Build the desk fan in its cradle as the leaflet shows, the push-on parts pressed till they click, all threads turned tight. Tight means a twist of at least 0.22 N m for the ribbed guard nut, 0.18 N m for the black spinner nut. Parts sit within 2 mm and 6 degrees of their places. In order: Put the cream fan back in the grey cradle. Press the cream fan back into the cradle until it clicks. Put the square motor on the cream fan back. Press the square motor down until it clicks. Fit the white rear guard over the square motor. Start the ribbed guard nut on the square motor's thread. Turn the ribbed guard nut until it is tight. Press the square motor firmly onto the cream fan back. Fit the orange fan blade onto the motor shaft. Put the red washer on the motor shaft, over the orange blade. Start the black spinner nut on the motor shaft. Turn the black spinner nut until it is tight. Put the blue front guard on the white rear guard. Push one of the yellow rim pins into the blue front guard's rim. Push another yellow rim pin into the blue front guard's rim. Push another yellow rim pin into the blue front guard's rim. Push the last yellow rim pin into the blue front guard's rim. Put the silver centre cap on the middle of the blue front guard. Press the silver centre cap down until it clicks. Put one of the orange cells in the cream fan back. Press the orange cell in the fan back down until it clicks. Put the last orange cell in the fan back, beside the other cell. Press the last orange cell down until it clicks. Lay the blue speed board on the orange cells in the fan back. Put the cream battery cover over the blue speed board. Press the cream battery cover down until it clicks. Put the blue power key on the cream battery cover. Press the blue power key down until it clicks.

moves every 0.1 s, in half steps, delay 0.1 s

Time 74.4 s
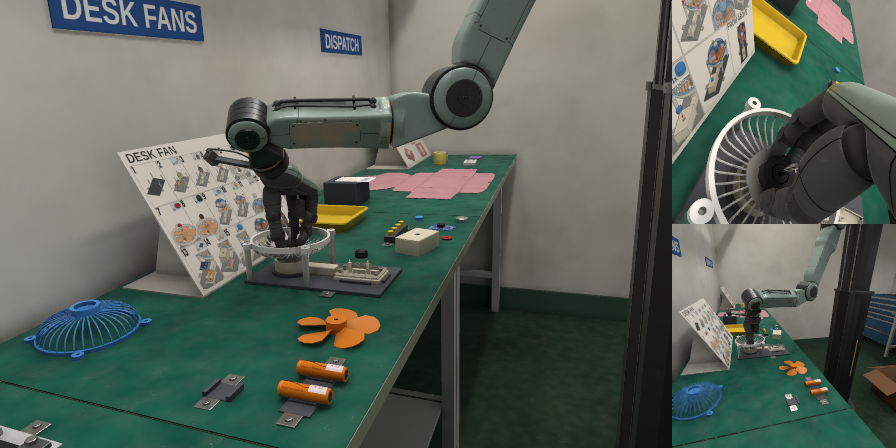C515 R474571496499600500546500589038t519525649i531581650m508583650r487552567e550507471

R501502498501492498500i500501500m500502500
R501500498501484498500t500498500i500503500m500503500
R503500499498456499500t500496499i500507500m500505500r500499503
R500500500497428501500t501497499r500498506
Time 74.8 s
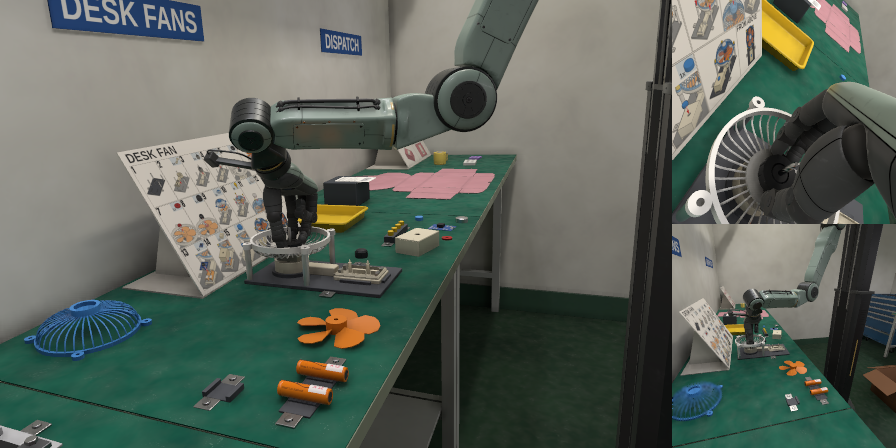C515 R474571496501600499523500597045t518522649i531587650m508587650r487551569e554509471

R502500501499416502500t501500500i500503500r500499506
R502500501501416503500t501502500r500499507
R500500500502418501500r500499506
R500500500502424501500r500498505
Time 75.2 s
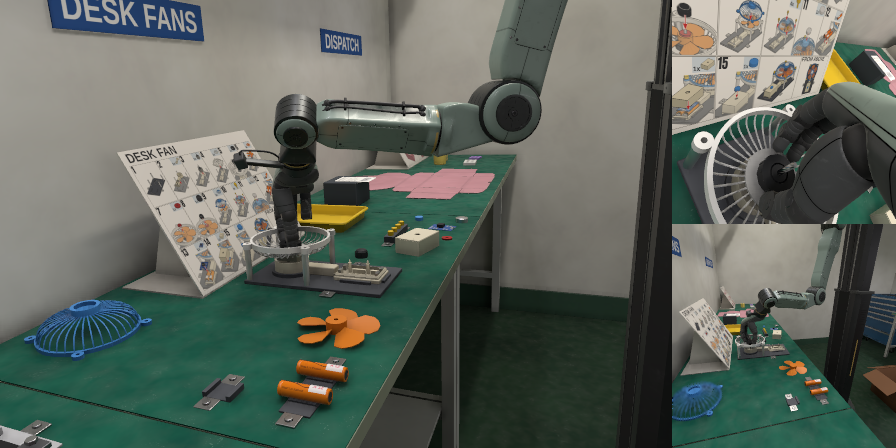C515 R474571496501600500462500592046t519524649i531588650m508588650r487550578e573515473

R500502500499430502500
R501500498499432502500
R501500498501438503500
R500500500499444502500
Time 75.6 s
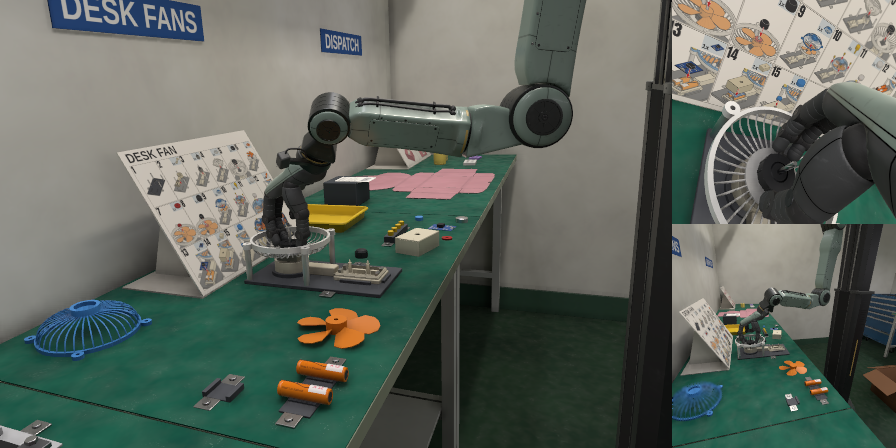C515 R474571496501600501426500567045t519524649i531588650m508588650r487548579e585517474

R500500500499446502500
R500500500499446502500
R500500500499448502500
R499500502499448502500
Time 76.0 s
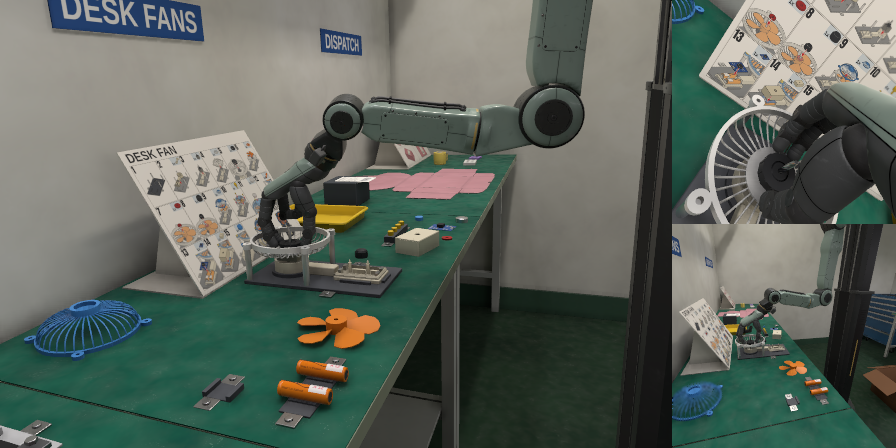C515 R474571495500600501404500527045t519524649i531588650m508588650r487548579e589517474

R500500500497448501500
R500500500497448501500
R500500500500446500500
R500500500500446500500
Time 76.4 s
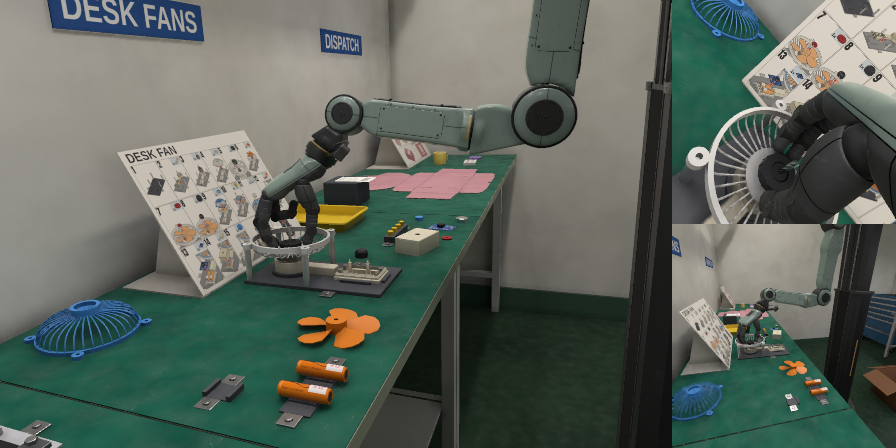C515 R474571495500600500400500491045t519524649i531588650m508588650r487548579e586517476

R500500500498446499500
R500500500498440499500
R499500502500434500500
R499500502500430500500
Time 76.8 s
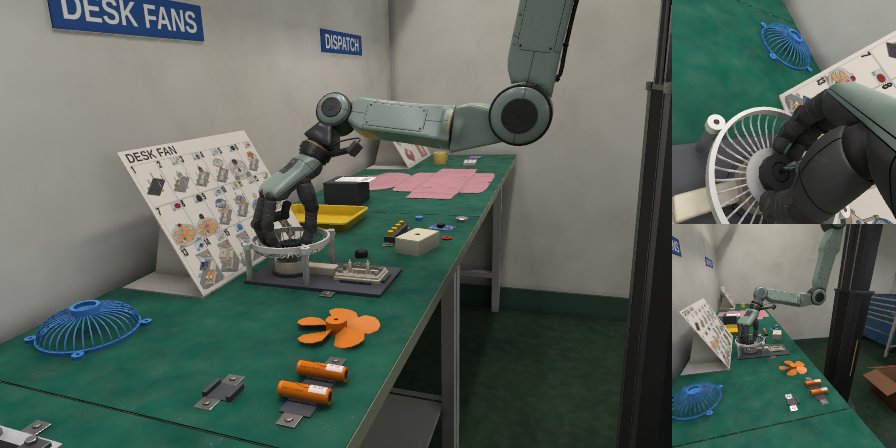C515 R474571495499600501415500448045t519524649i531588650m508588650r487548579e577515481

R500500500499426497500
R500500500499420497500
R500500500499414497500
R500498500499410497500
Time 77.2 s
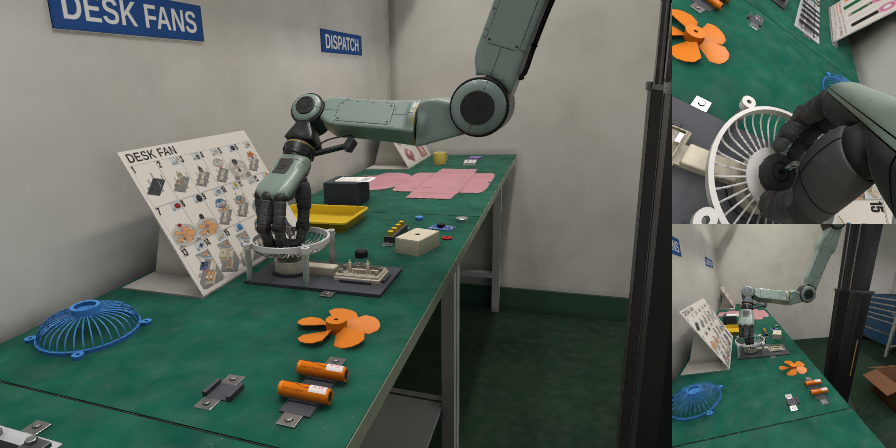C515 R474571495499600500460500408045t519524649i531588650m508588650r487548579e560510489

R502498501499408497500
R502500501501408498500
R500498500501414498500
R501498498500446496500
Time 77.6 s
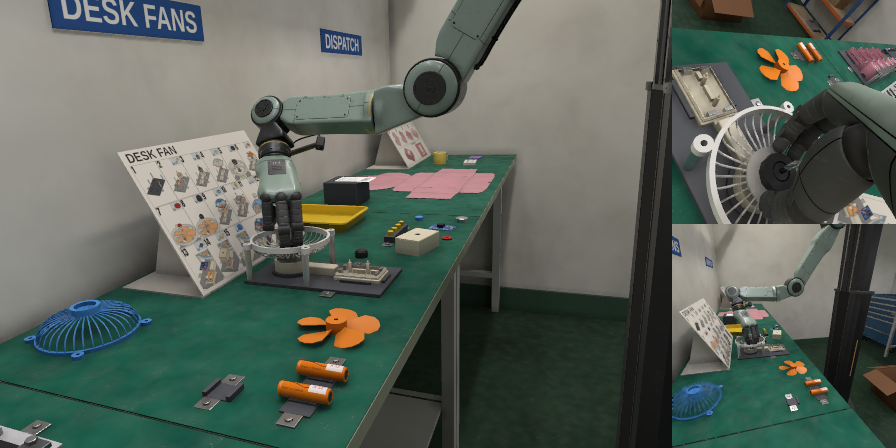C515 R474571495499600500532500405045t519524649i531588650m508588650r487548579e541500494

R503498499500480496500
hold
hold
R500500500500504500500t500501500i500497500m500498500
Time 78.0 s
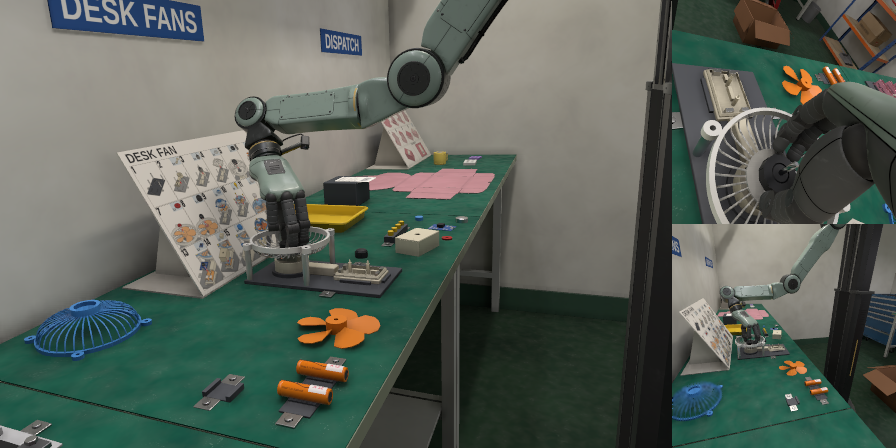C515 R475570495500600500535500406045t519524649i531588650m508588650r487548579e538498494

R498502499t500505500i500494500m500495500
R498502499502504501500i500494500m500495500
Rt500504500i500493500m500494500
Rt500499500i500493500m500494500
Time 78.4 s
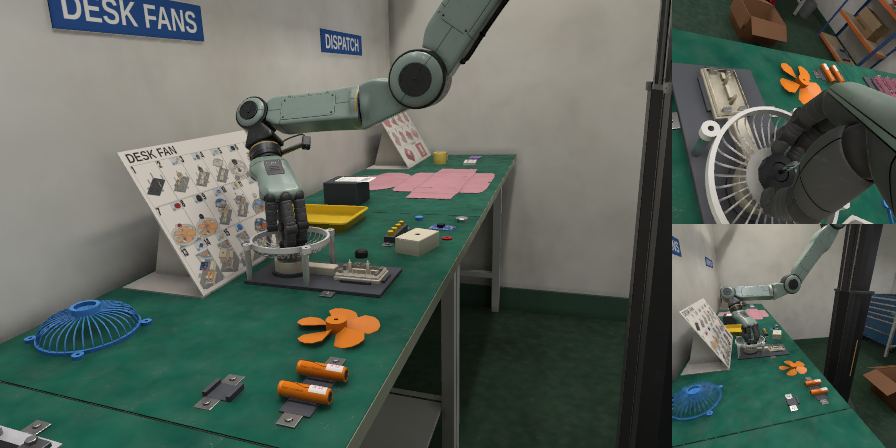C515 R474571495500600500533500406036t520527649i531582651m508583650r487548579e539499493

Rt500501500i500498500m500499500
Rt500506499i499497499m500498499r500500499
Rt501512498i499496498m500497498r500500496
Rt501513498i499494498m500495498
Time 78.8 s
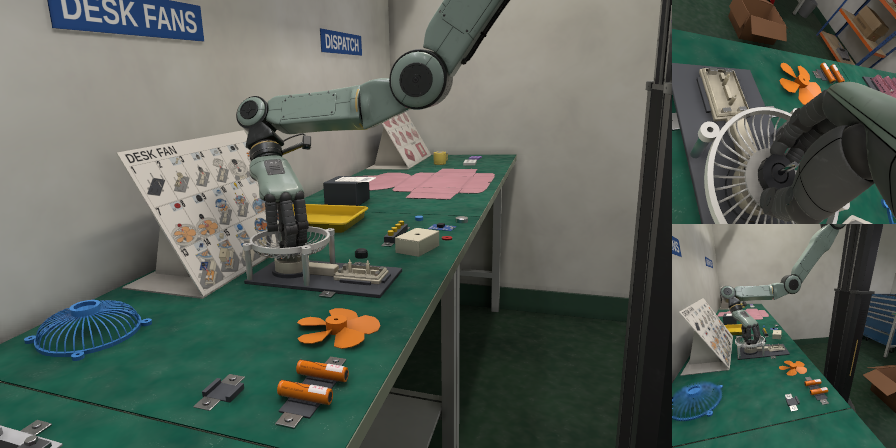C515 R474571495500600500533500406035t519528649i531581650m508582650r487548578e539499493

R500500500500502500500r500500496
R500498500500508500500i499492498m500494498r500500497
R500498500500518500500t501512497r500500497
R500500500500546500500r500501497
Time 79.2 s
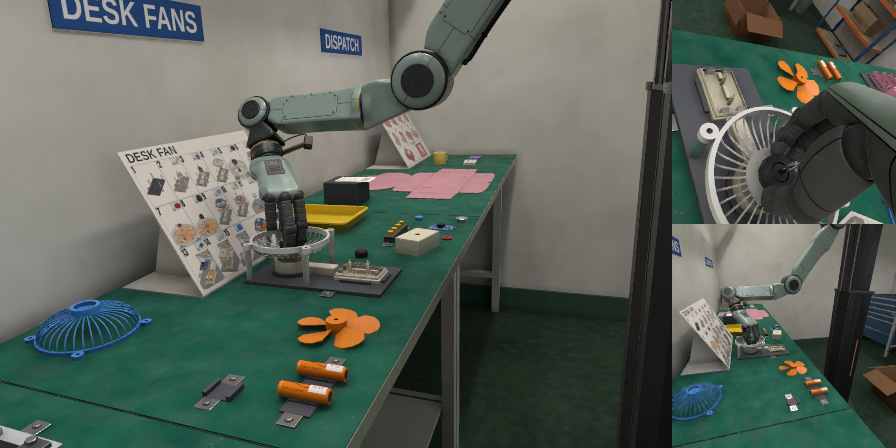C515 R474571495500600500526500403034t519528649i531580650m509582650r487548573e541500493

R500500500500574500500
R500500500500588500500r500501497
R500500500499592502500
R500500500499590502500t502512498r500501497
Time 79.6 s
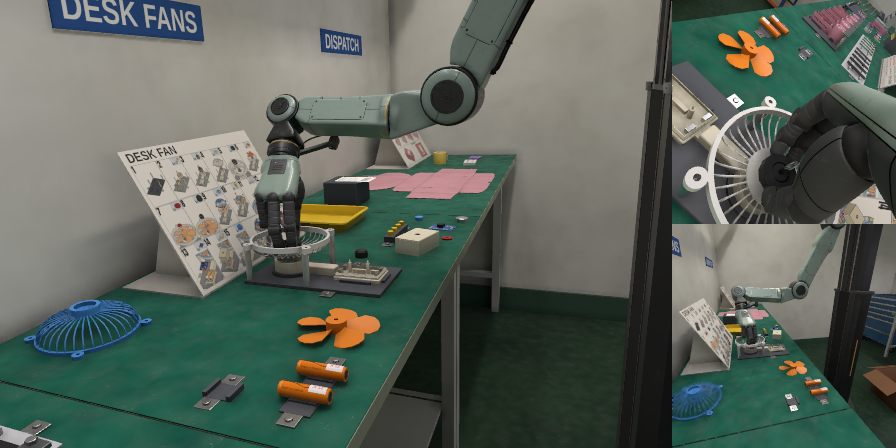C515 R474571495501600500457500410034t519528648i531580650m509582650r487550569e558509490

R500500500499586502500
R500500500501582503500
R500500500502574501500r499501499
R500500500502568501500
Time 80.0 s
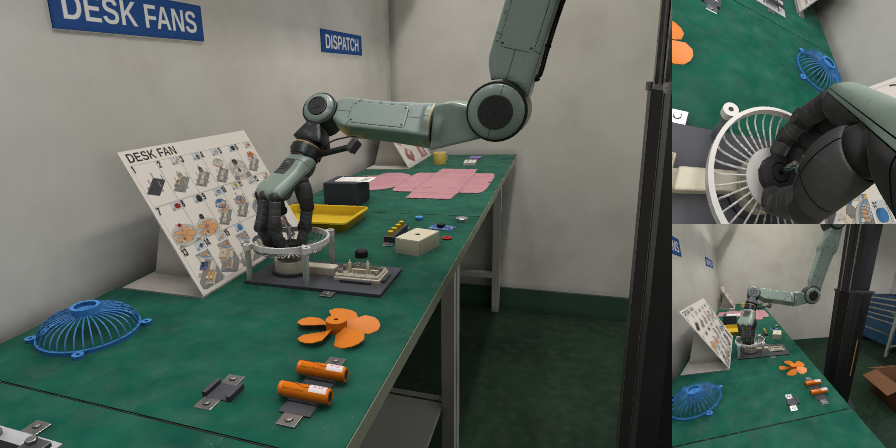C515 R474571495501600500413501450034t519528649i531580650m509581650r486551567e575515482

R500500500502566501500
R502500501502562501500
R500500500502556501500
R500500500502554501500
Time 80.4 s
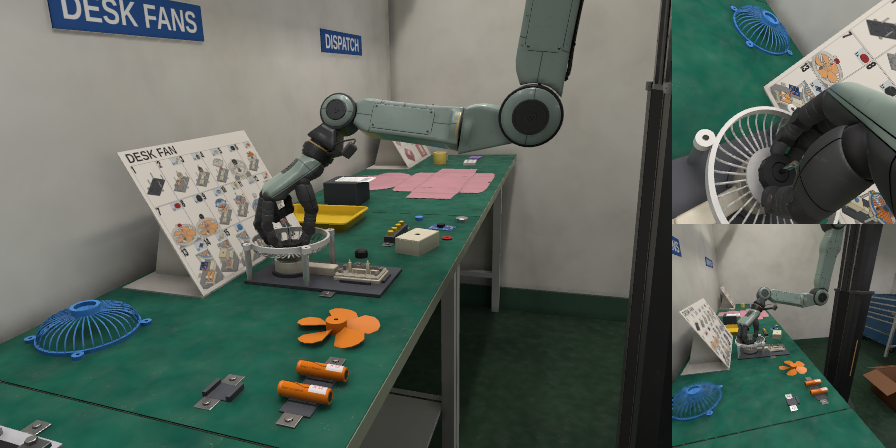C515 R474571495501600499400501494033t519528649i531580650m509581650r486551567e585517476

R502500501502552501500
R499500502502552501500
R500500500502552501500
R500500500502552501500
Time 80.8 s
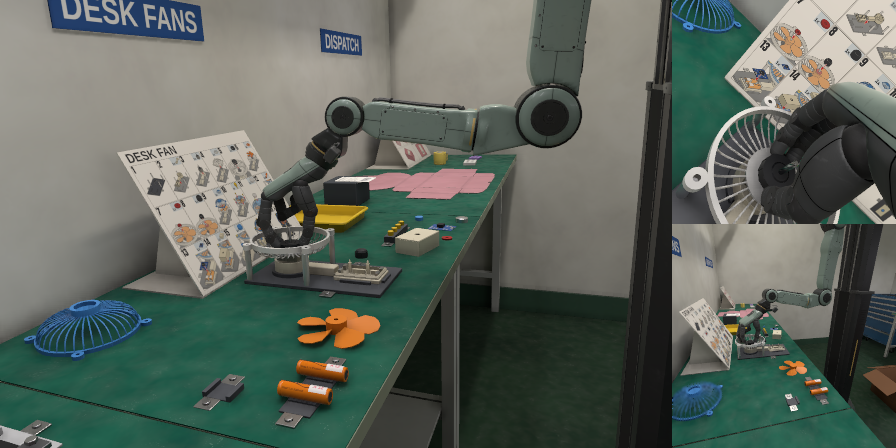C515 R474571495500600500404500529033t519528649i531580650m509581650r486551567e589517475

R499500502500552500500
R500500500500554500500
R500500500500556500500
R500500500500556500500
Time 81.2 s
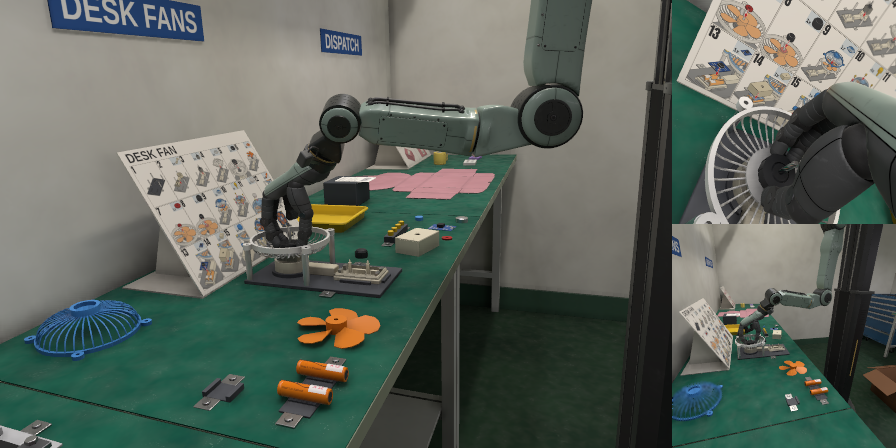C515 R474571495500600499428500569033t519528649i531580650m509581650r486551567e586517474

R500500500501560498500
R500500500501566498500
R500500500500570500500
R502500501500574500500
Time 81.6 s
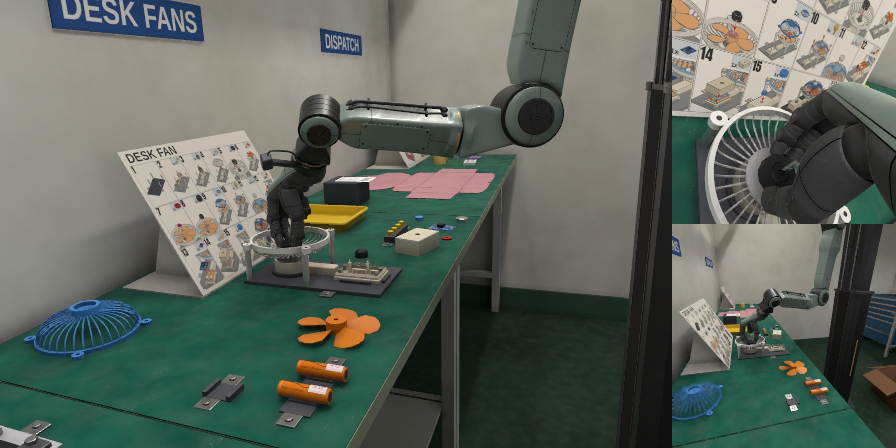C515 R474571495499600500464500593033t519528649i531580650m509581650r486551567e576515473

R502500501499580497500
R500500500499584497500
R500500500501586498500t503512498
R500500500501582498500
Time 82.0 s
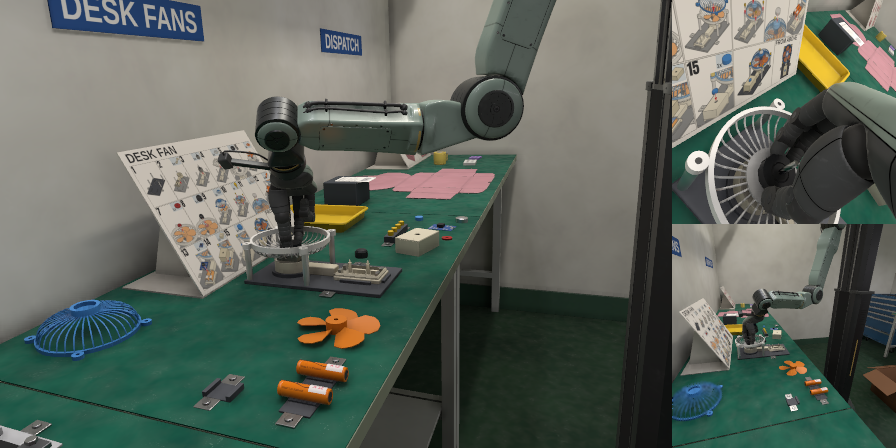C515 R474571495499600500526500596033t519528649i531580650m509581650r486551567e557510471

R502500501499552497500
hold
R502500501498502499500
hold
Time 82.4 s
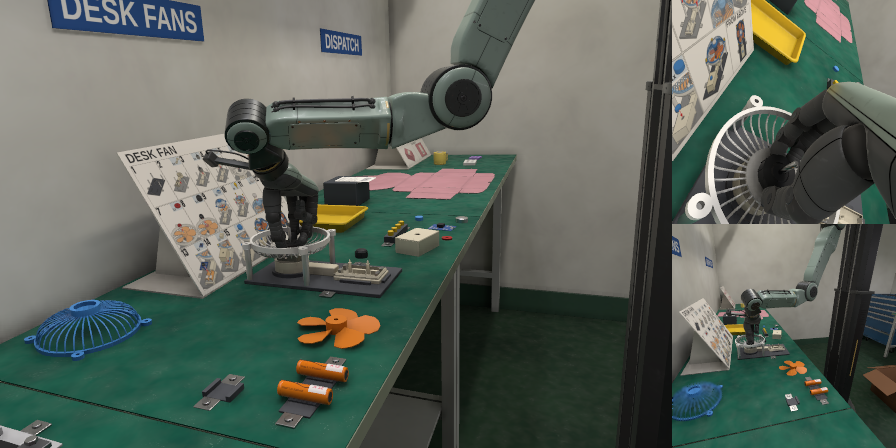C515 R474571496500600500548500588034t520528649i531580650m509581650r486551567e549507471

R500500500
Rt501509498i499496499m500497499
R500498500500498500500t500502500i500499500m500499500
R500498500500496500500t500499500i500501500m500501500
hold
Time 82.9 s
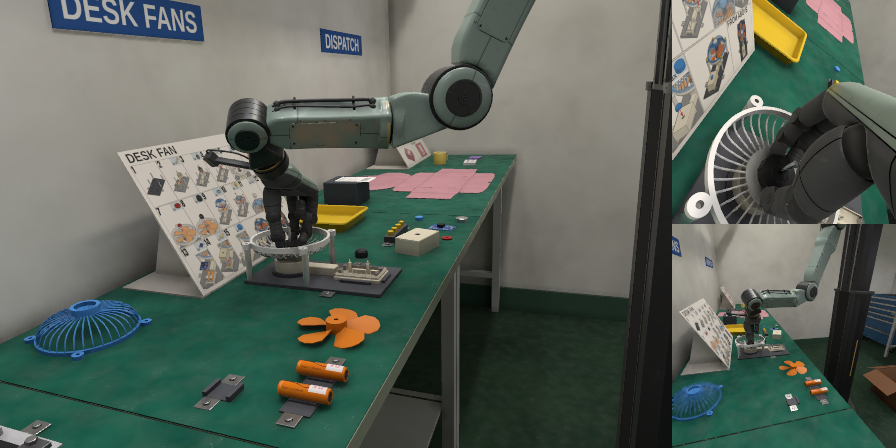C515 R474571496500600500546500589036t520526649i531581650m508582650r486551567e550507471

R500498500500498500500t500499500i500501500m500501500
R500498500500492500500i500501500m500501500
R500500500500476500500t500496500i500504500m500504500
R500502500500448500500i500506500m500507500r500498504
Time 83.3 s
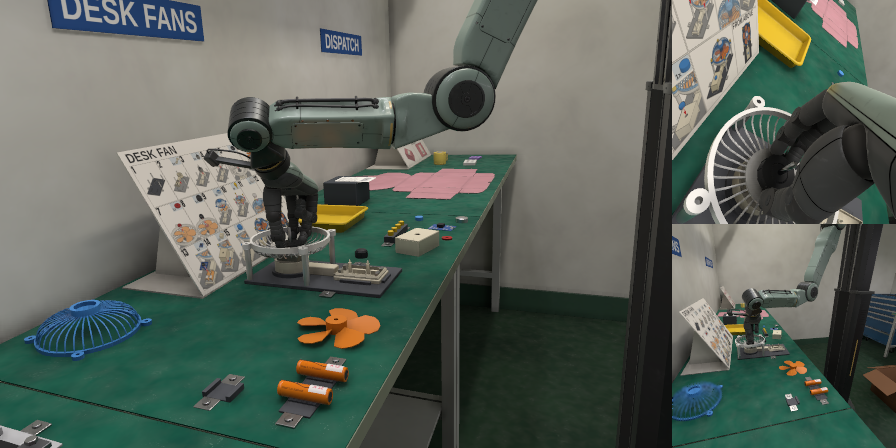C515 R474571496500600499533500594042t520524649i531584650m509585650r486551567e552508471

R500500500500422500500t500498500m500505500r501499506
R502500501502414501500t500501500i499503500r501499506
R502500501501416503500r500499507
R500500500499420502500r500499506
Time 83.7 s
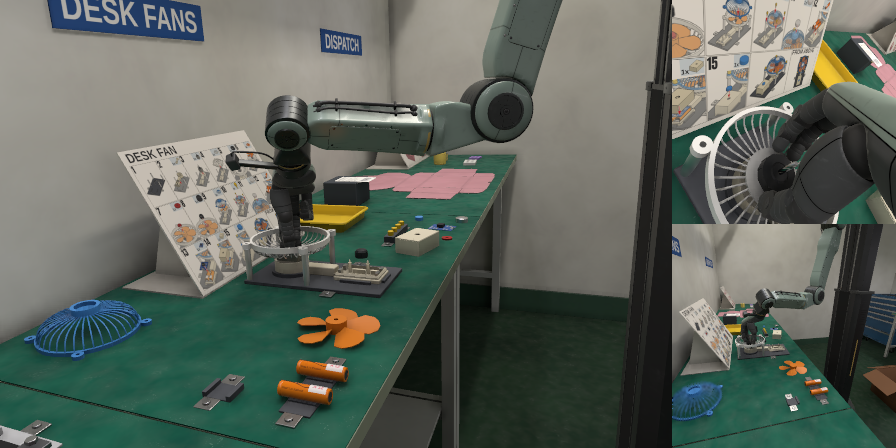C515 R474571496501600500478500598046t520523649i531588650m509589650r487549575e571514472

R500500500499426502500r500499505
R500500500501432503500
R500500500501436503500t499500500
R500500500499440502500
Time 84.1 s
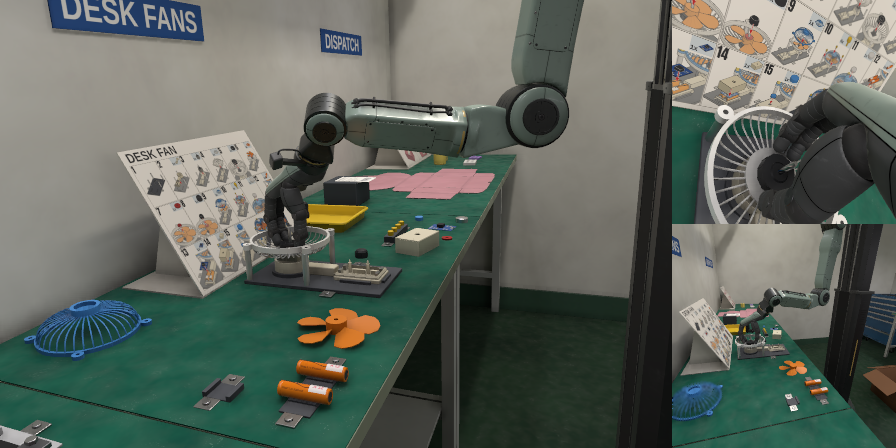C515 R474571495501600500431500573046t520524649i530588650m509589650r487548580e584517474

R500500500499444502500
R500500500499446502500
R500502500499448502500
R499500502499448502500
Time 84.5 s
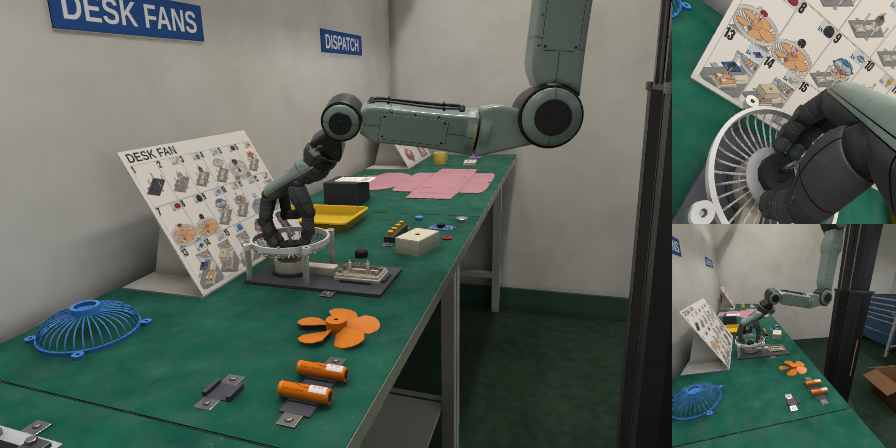C515 R474571495501600501406500533046t519524649i530588650m509589650r487548580e588517474

R499500502499448502500
R500500500499448502500
R500500500500448500500
R500500500498446499500
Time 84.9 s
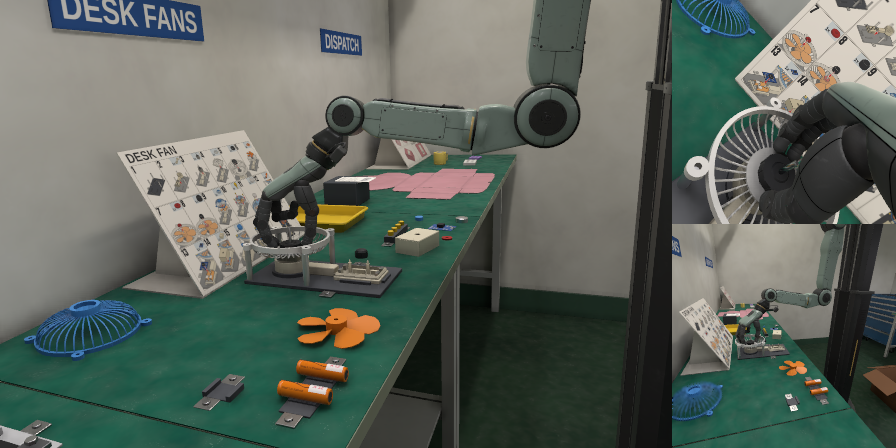C515 R474571495500600501400500499046t519524649i530588650m509589650r487548580e587517476

R500500500498446499500
R499500502500444500500
R502502501500438500500
R502500501498434499500
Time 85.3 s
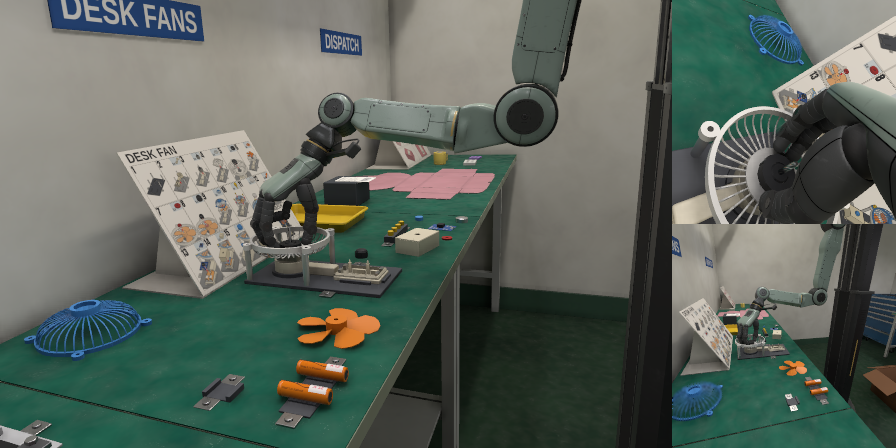C515 R474571495499600501413500450046t519524649i530588650m509589650r487548580e579516480

R500500500498430499500
R500500500499422497500
R500500500499418497500
R499502502499414497500
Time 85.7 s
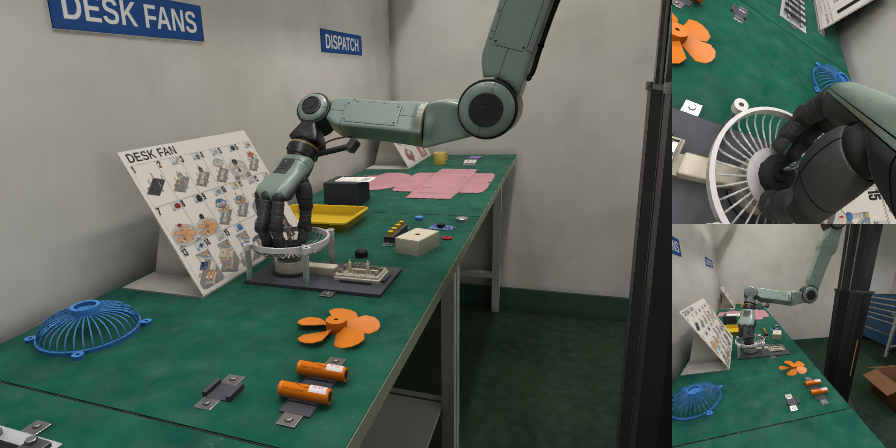C515 R474571495499600500449500414046t519524649i530588650m509589650r487548580e563512488

R499500502501410498500
R502500501501408498500
R503502499500408496500
R501500498500420496500
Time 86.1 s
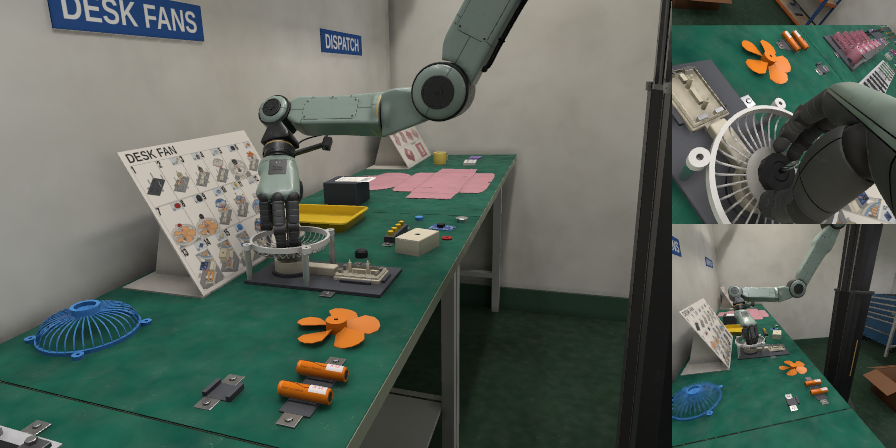C515 R474571495499600500524500403046t520524649i530589650m508589650r487548580e544502493

R501500498499456497500
hold
R502500501
hold
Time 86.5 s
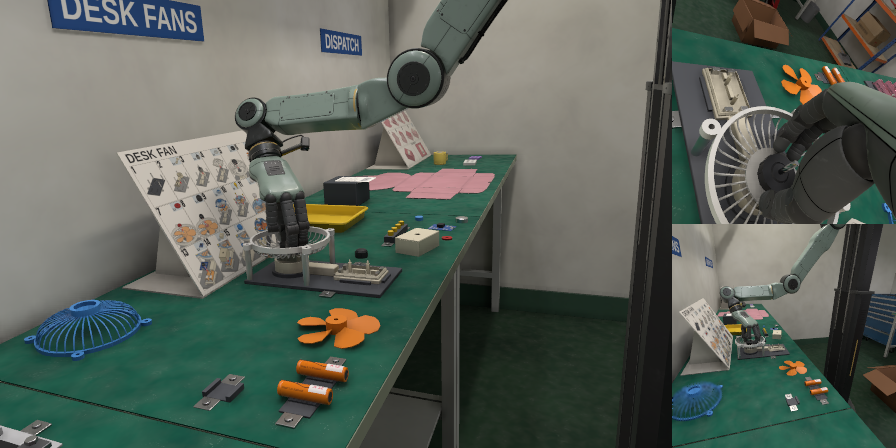C515 R474571495500600499535499406045t519524649i530588650m508589650r487548580e538498494

Rt500503500i500497500m500497500
R500500500503502499500t500506500i500494500m500495500
R500500500503504499500m500495500
R500500500500504500500t500500499i500494500m500495500
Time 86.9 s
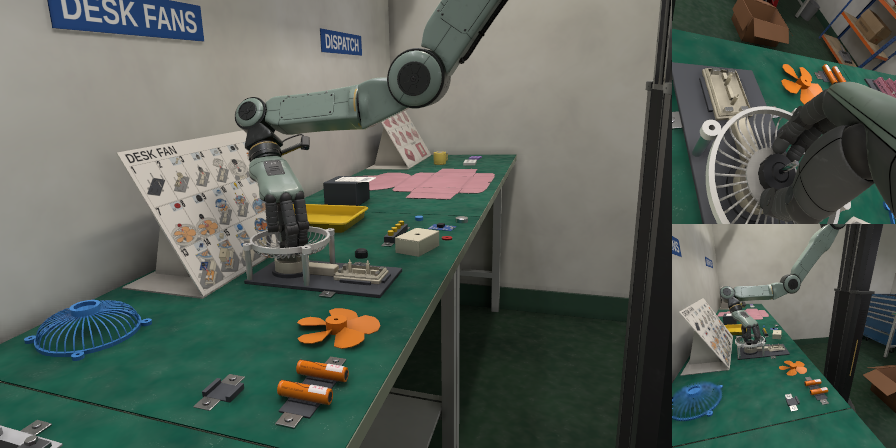C515 R474571495500600500534500406038t519527649i530584650m508584650r487548580e539499493

Ri500494500m500495500
Rt500501500i500498500m500499500
Rt501507499i500498499m500499499r500500499
Rt501512498i500496498m500497498r500500497
Rt501514497i499494498m499495498r500500496
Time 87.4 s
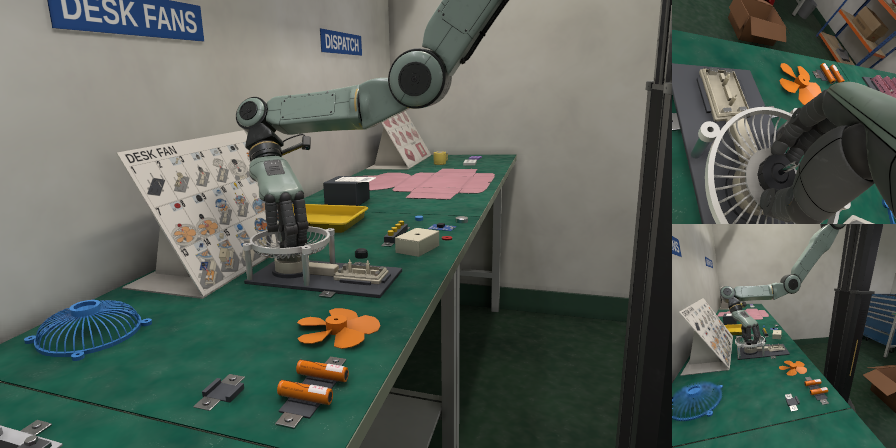C515 R474571495500600500533500406036t519528648i531582650m509582650r487548578e539499494

hold
R502500501500502500500t501512498r500500497
R500500500500508500500r500500497
R501500498500524500500r500500497
